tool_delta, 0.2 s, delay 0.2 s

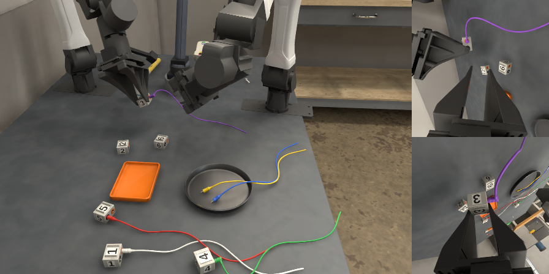R -158 373 697, 27 78 -56, 90 -41 -13, 24. L -58 343 659, -75 59 29, 49 80 -36, 25. Camera 464, 0 57 82, 100 1 0

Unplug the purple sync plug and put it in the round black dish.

R500500500500500500490 L517476536515503484500
